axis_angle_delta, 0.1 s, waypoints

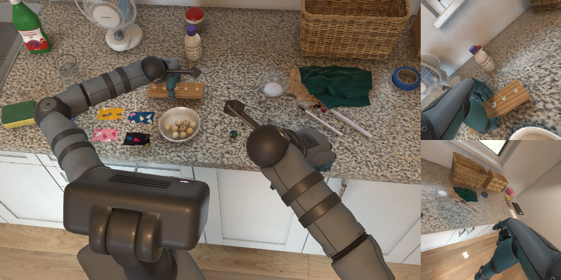R 382 2 287, 0 0 -100, 100 0 0, 72, tips 15 -12 123, 15 105 124, 6 44 74, -10 40 66, -21 39 60. L 413 510 32, 0 1 -100, -69 -72 0, 46, tips 15 -16 124, 21 -76 126, 4 -77 125, -13 -77 122, -28 -72 109. Camera 31 -244 1015, 30 46 -84, 79 -61 -6

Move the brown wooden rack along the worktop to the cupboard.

right position: 0.0 0.0 0.0; rotation: 0.76 -0.63 -0.12 0.1; gripper: 7.2; thumb: 0.0 0.0 0.0; index: 0.1 0.0 0.1; middle: 0.1 0.0 0.0; ring: 0.0 0.0 -0.1; little: 0.0 0.0 0.0
left position: 0.0 0.0 2.0; rotation: 0.27 -0.88 -0.40 0.1; gripper: 3.0; thumb: 0.0 -1.5 -0.3; index: 0.0 0.7 -0.1; middle: 0.0 0.4 -0.1; ring: 0.0 0.2 0.0; little: 0.0 0.0 0.0
